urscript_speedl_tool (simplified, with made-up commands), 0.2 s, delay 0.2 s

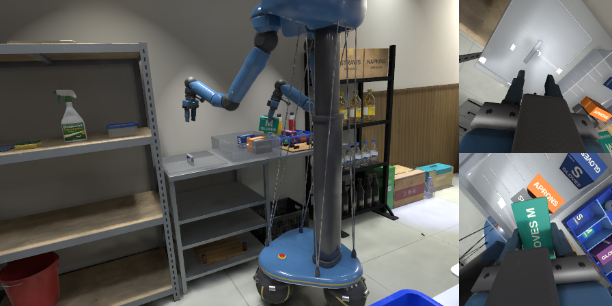R 253 199 1845, -34 93 12, 9 -9 99, 56. L -258 158 1729, -13 99 11, 62 0 78, 42. Base. Camera 1234, -2 22 98, 100 7 0

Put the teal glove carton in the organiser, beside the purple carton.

right: speedl(in_tool([-0.047, 0.262, 0.055, -0.22, -0.21, 1.05]), a=5)
right: rq_move(112)
left: speedl(in_tool([0.000, 0.000, 0.000, 0.00, 0.00, 0.00]), a=5)
left: rq_move(142)
set_base([0.000, 0.000, 0.00])
